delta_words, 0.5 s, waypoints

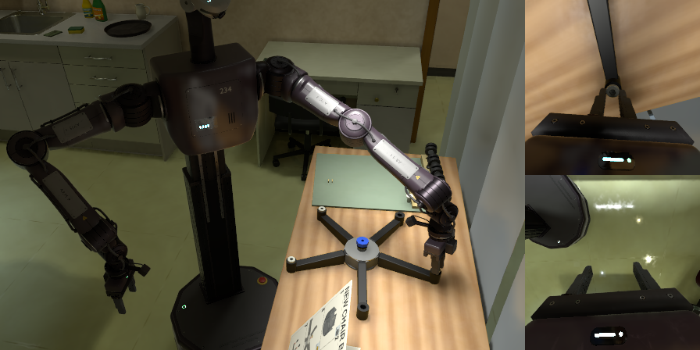R -459 1125 964, 0 100 0, -15 0 -99, 75. L 485 1065 1003, 9 99 -8, 65 0 76, 23. Base. Camera 1127, -2 58 82, 100 4 0

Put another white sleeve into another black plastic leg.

R left 1 L left 3 down 16 away 2 tipaway 0 close 23 B500500500
